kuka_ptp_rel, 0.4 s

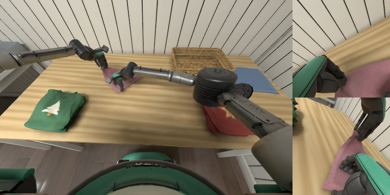R joints 77 1 -94 62 61 -37 33, 550 182 17, -3 15 -99, 76 65 7, 57, tips 14 11 125, 21 82 126, 4 83 125, -13 83 122, -28 86 109. L joints 96 49 -107 79 62 -38 56, 665 268 89, 9 -9 -99, -99 -10 -8, 0, tips 13 -44 124, 21 -49 125, 1 -53 127, -13 -47 122, -27 -49 110. Torso joints 258. Base. Head 0 49. Camera 123 0 501, 57 0 -82, 0 -100 0

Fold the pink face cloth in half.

R: PTP_REL {A1 1.18, A2 0.34, A3 0.94, A4 1.32, A5 0.37, A6 -1.62, A7 0.20}
R: GRIP(57.2)
R: SET_thumb({thumb_x -0.1, thumb_y -0.9, thumb_z 0.7})
L: PTP_REL {A1 0.07, A2 0.13, A3 -0.01, A4 0.30, A5 -0.22, A6 -0.10, A7 0.23}
